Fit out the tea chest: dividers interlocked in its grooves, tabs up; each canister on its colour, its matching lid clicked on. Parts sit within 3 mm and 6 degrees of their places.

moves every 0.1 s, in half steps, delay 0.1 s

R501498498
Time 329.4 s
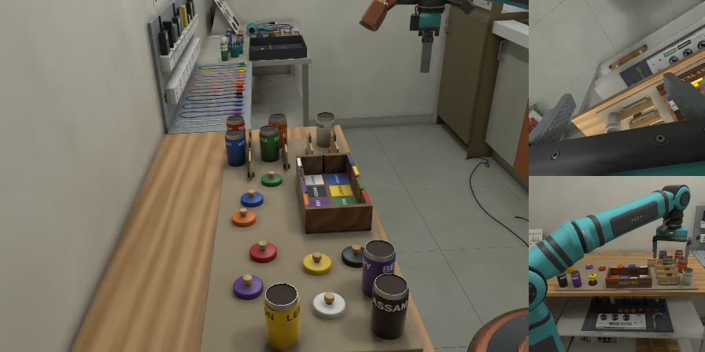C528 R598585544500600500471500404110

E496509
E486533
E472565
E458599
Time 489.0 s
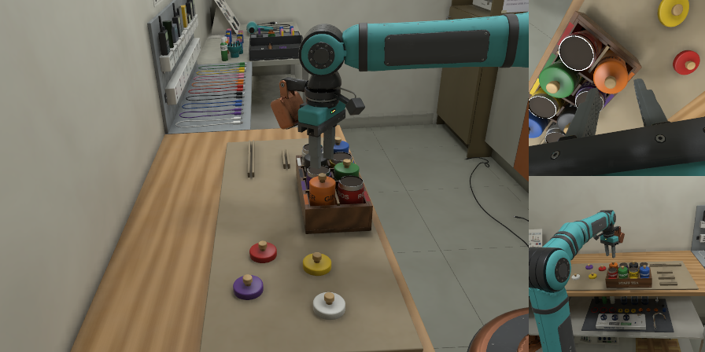C528 R525612468500600500441500419042

R480502368
R483528371
R484554383
R487584405
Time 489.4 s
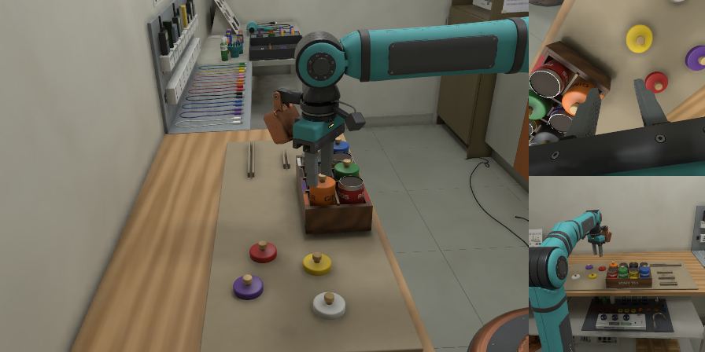C528 R522615445500600500441500419042

R490606428
R496610454
R499602471
R502578486
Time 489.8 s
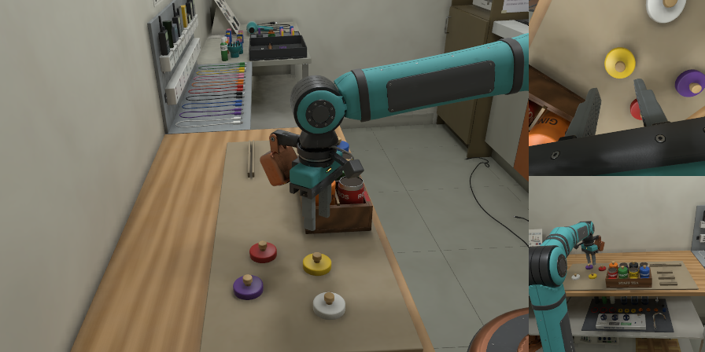C528 R520631435501600500441500419042

R502554496
R503530500501500502500
hold
hold
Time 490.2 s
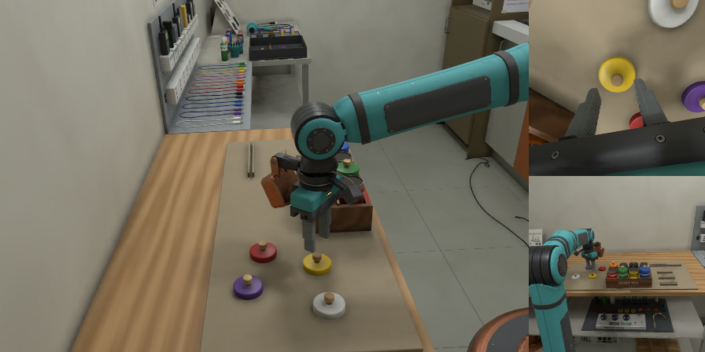C528 R520640434500600500441500419042

hold
hold
R503510500
R501524502
R501540502
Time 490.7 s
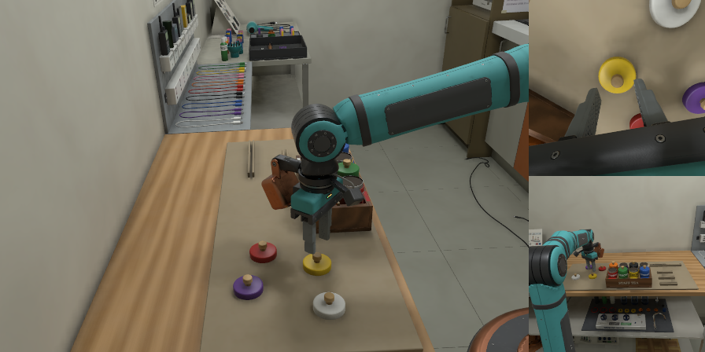C528 R520641434500600500441500419042

R501546502
R503542500
R503532500
hold
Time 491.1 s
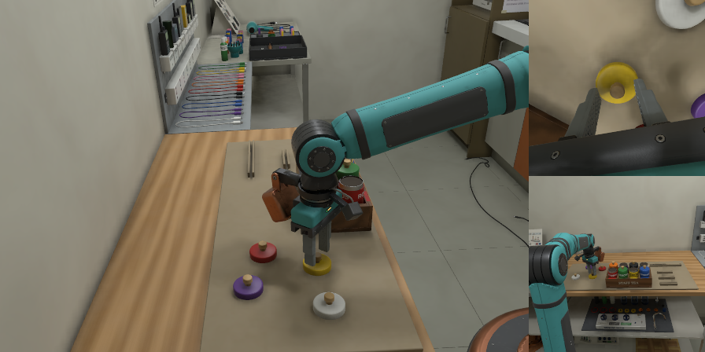C528 R520648434500600500441500419042

hold
hold
R501500502498500501460
R501498502498500501460
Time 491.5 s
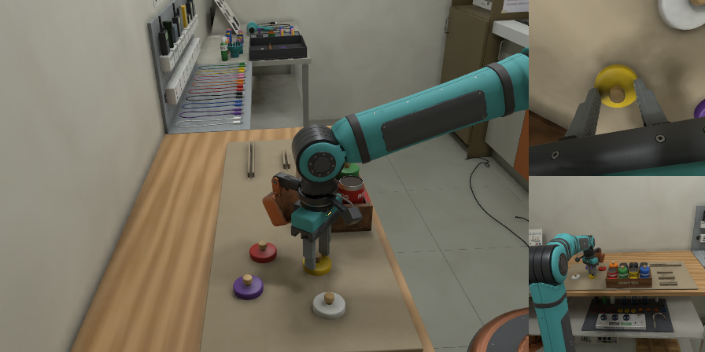C528 R520650434500600500441500419040

R503498500500500500460
hold
hold
hold
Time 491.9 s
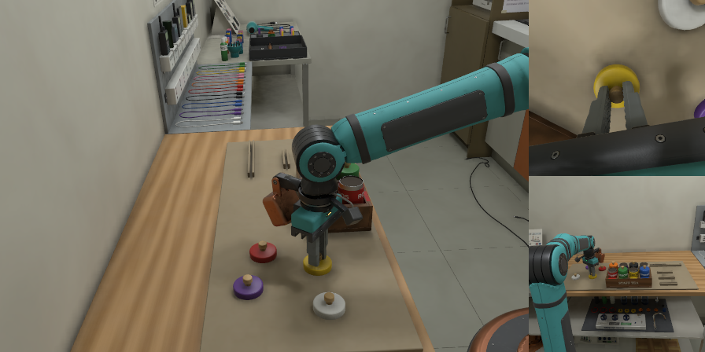C528 R520650434500600500441500419016

R501474502
R502448503
R505410511
R509382523
R515368544
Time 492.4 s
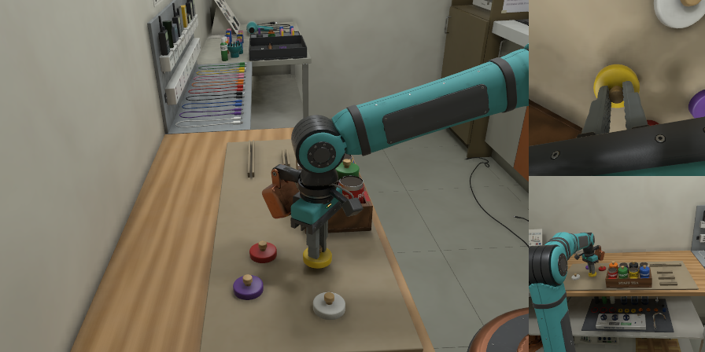C528 R520644434500600500441500419016

R521370562
R527384584
R533400602
R538420619
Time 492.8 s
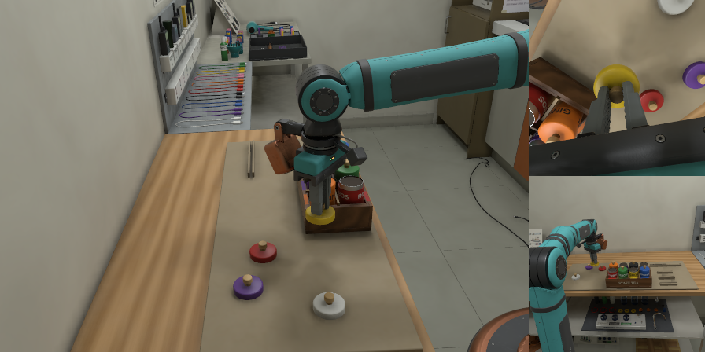C528 R523621445500600500441500419016

R542438628
R542458635
R543472640
R545484643
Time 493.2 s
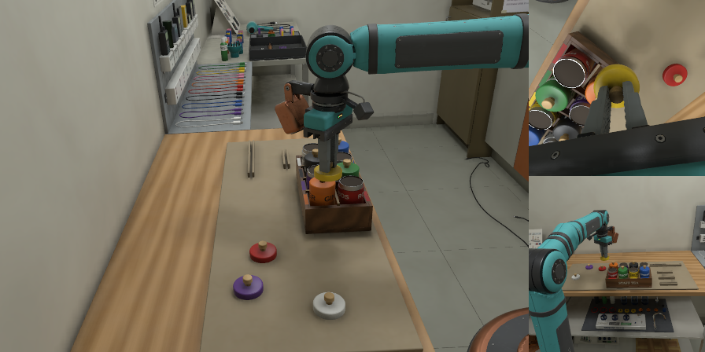C528 R529612463500600500441499419016

R545494643
R545504643
R543516640
R539536620
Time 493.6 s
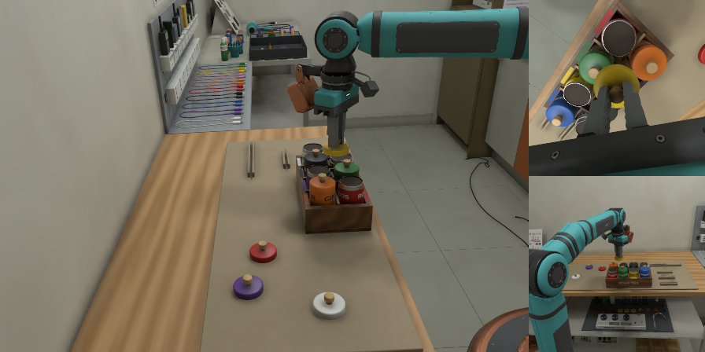C528 R536610486500600499441499419016

R530554595
R520556557
R510548530
R506530511
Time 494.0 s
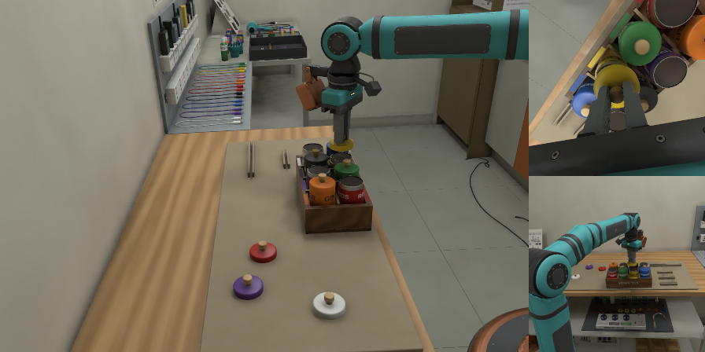C528 R541617503500600500441500419016

hold
hold
hold
hold
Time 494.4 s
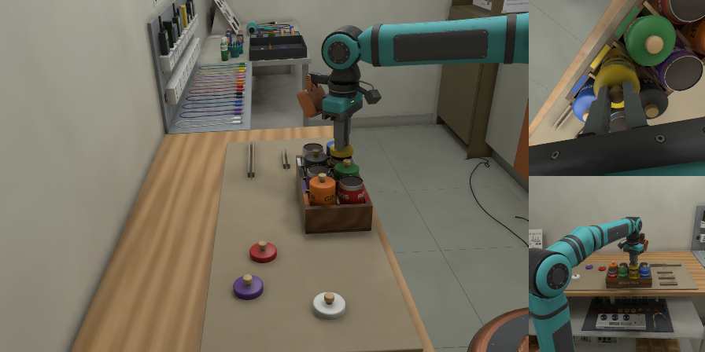C528 R541621505500600500441500419016

hold
hold
R502500496
hold
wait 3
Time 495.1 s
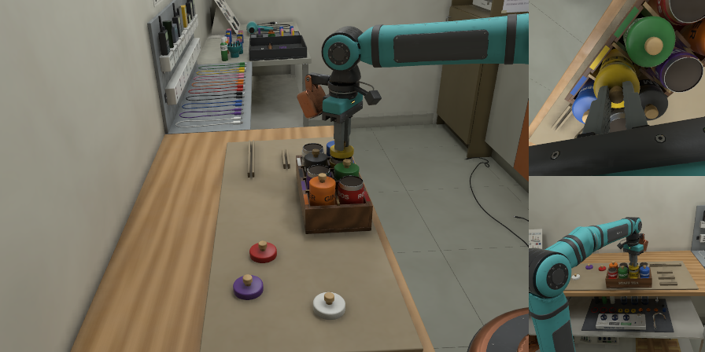C528 R541622505500600500441500419016

R500504497
R499512498498500501500
R499518498
R500522500
R502524499
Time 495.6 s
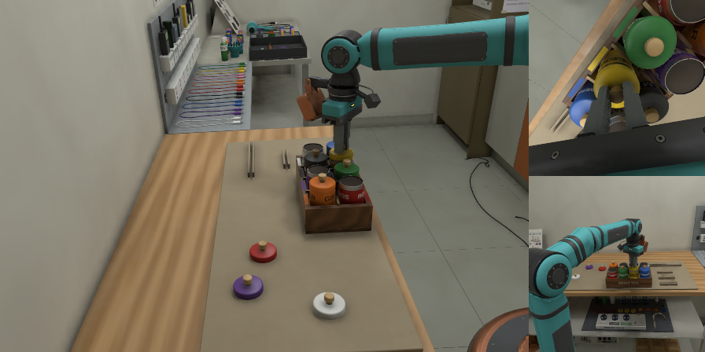C528 R541624505500600499441499419016

R502526499
R502526499
R502528499
R502522499
